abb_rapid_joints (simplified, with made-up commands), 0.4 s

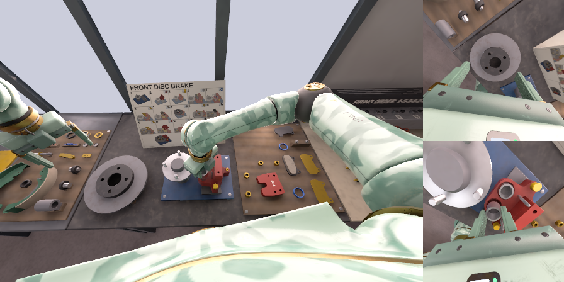R joints 80 19 -101 112 101 -97 86, 339 -29 104, -1 1 -100, 63 -77 -1, 32. L joints 117 66 -122 107 124 -93 100, 431 367 224, -1 0 -100, 57 -82 0, 100. Torso joints 396. Base. Head -12 54. Camera 118 -15 595, 57 -12 -81, -21 -98 0
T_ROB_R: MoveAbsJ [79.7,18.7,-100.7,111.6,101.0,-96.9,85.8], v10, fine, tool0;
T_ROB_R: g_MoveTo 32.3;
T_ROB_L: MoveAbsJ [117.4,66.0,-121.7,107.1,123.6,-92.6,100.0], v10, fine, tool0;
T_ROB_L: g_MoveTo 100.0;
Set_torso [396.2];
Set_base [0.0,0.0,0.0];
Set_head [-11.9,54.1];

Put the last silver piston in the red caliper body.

T_ROB_R: MoveAbsJ [78.8,18.8,-101.1,111.2,99.7,-96.4,85.4], v10, fine, tool0;
T_ROB_R: g_MoveTo 0.0;
Set_base [-0.1,-0.1,0.0];
